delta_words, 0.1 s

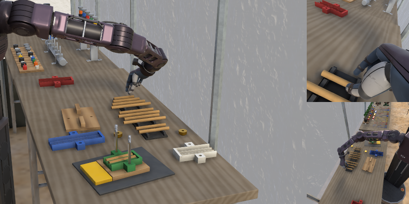R -88 626 1797, -39 91 -15, -36 0 93, 10, tips 13 23 105, 13 55 106, 5 36 62, -8 34 56, -18 32 50. Base. Camera 676, 1 35 94, 100 -2 0

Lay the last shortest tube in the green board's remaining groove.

R down 3 open 1t500500500i500501500m500500500r500500499l500500500 B500500500
